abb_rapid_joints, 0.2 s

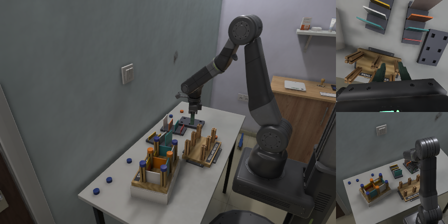R joints 9 33 100 0 47 -29, 467 -128 146, 0 0 -100, 35 -94 0, 36. Torso joints 463. Base. Camera 121 838 747, 41 -78 -47, -89 -46 1
MoveAbsJ [8.6,32.7,100.3,-0.2,46.8,-28.6], vmax, fine, tool0;
g_MoveTo 35.5;
Set_torso [462.7];
Set_base [0.0,0.0,0.0];

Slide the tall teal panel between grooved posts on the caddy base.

MoveAbsJ [6.5,33.4,98.6,-0.2,47.8,-36.1], vmax, fine, tool0;
